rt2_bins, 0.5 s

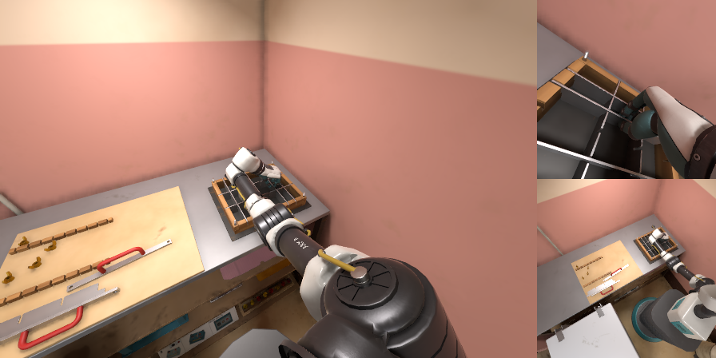R 514 -558 48, -2 -10 -100, -35 -93 10, 0, tips 15 39 124, 24 53 126, 7 54 125, -10 42 58, -22 41 52. Base. Head -45 38. Camera 67 -66 630, 53 -56 -64, -71 -70 2

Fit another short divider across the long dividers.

0 128 128 128 128 128 128 210 127 120 128 128 139 127 128 135 128 128 129 131 127 128 131 128 128 128 128 128
